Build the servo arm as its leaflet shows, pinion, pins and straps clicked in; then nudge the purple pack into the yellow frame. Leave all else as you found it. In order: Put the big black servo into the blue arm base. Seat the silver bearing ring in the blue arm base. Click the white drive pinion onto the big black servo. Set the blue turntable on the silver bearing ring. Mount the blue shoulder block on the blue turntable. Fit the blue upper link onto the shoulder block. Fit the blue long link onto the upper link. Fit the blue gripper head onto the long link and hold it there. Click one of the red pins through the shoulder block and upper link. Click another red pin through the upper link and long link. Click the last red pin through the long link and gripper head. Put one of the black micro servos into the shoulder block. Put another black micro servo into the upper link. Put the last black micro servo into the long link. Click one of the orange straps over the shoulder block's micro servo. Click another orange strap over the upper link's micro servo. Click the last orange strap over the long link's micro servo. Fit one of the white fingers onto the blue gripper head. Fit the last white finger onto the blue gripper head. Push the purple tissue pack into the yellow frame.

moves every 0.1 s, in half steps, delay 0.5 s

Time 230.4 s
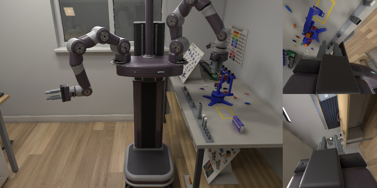C525 R360636546406501467503600494026e410568560 L614612573498600509410502457026e574507596

L486574429498450506500
L487576431500450506500
L487576433502450506500
L489576433504450504500
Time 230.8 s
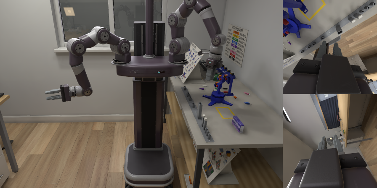C525 R360636546406501467503600494026e410568560 L599620553491599504436497423026e578512584

L491572439504452502500
L494562458502464502500
L497548480500480502500
L500526494498490500500
